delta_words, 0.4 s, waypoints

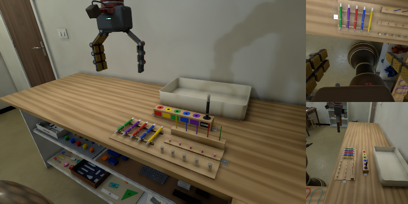R -112 142 528, -2 100 -5, 92 0 -38, 132. Base. Camera 436, -3 44 90, 100 7 0

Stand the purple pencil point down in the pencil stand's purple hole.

R right 20 down 60 away 80 tipnear 9 cw 6 tipleft 4 close 47 B501500500
